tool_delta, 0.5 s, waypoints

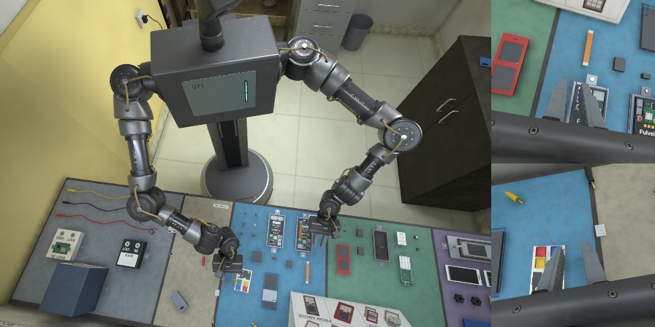R -95 1055 -40, -2 75 -67, -100 0 3, 25. L 265 1028 97, -9 79 -61, -99 0 14, 17. Base. Camera 1113, -2 91 40, 100 3 0

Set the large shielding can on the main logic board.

R507550557495500505502 L500500500500500500500 B500500500
